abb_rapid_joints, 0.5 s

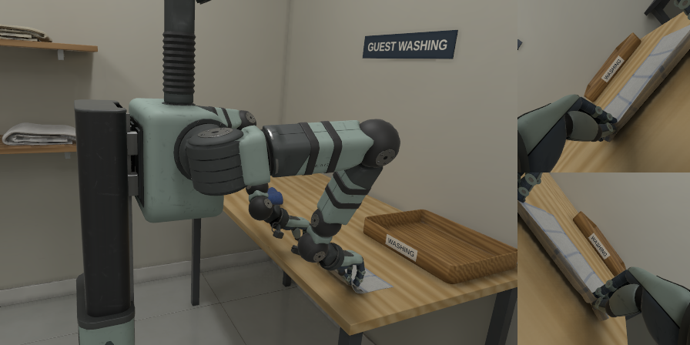R joints 102 11 25 117 12 70 -19, 486 -106 28, 36 4 -93, 92 12 36, 0, tips 11 34 105, 21 39 105, 1 42 106, -10 39 103. L joints 90 28 39 118 -2 75 -50, 480 112 28, 36 -2 -93, -93 4 -36, 0, tips 14 -35 105, 23 -42 106, 5 -41 105, -11 -39 102. Torso joints 759. Base. Camera -147 -829 548, 42 87 -26, 91 -42 6
T_ROB_R: MoveAbsJ [101.7,11.4,25.3,116.6,11.9,69.7,-18.9], vmax, fine, tool0;
T_ROB_R: g_MoveTo 0.0;
T_ROB_R: Set_thumb [10.8,33.6,104.7];
T_ROB_R: Set_index [20.8,39.1,104.6];
T_ROB_R: Set_middle [1.2,41.7,106.4];
T_ROB_R: Set_ring [-10.3,38.6,102.5];
T_ROB_L: MoveAbsJ [90.2,28.2,38.6,117.7,-2.5,74.9,-50.1], vmax, fine, tool0;
T_ROB_L: g_MoveTo 0.0;
T_ROB_L: Set_thumb [14.4,-35.4,105.1];
T_ROB_L: Set_index [23.3,-42.3,105.6];
T_ROB_L: Set_middle [4.5,-41.2,104.9];
T_ROB_L: Set_ring [-10.6,-38.7,102.5];
Set_torso [759.5];
Set_base [0.0,0.0,0.0];

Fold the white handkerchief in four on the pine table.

T_ROB_R: MoveAbsJ [114.6,-8.6,-3.7,119.8,-30.4,56.3,-33.2], vmax, fine, tool0;
T_ROB_R: g_MoveTo 45.1;
T_ROB_R: Set_thumb [12.6,9.6,104.0];
T_ROB_R: Set_index [17.6,68.1,104.6];
T_ROB_R: Set_middle [3.3,67.4,105.3];
T_ROB_R: Set_ring [-10.7,66.6,102.1];
T_ROB_L: MoveAbsJ [88.3,50.4,65.7,124.4,29.0,56.7,-53.5], vmax, fine, tool0;
T_ROB_L: g_MoveTo 45.6;
T_ROB_L: Set_thumb [12.4,-9.9,104.5];
T_ROB_L: Set_index [17.7,-68.2,104.9];
T_ROB_L: Set_middle [3.5,-67.9,105.1];
T_ROB_L: Set_ring [-10.4,-66.8,102.2];
Set_base [0.1,0.1,0.0];
